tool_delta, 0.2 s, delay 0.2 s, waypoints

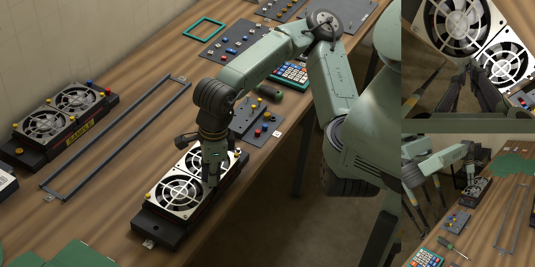R 31 944 856, -1 100 0, -14 0 99, 8. Base. Camera 1025, 0 68 73, 100 -1 0

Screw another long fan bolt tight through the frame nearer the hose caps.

R496506500500500613493 B500500500
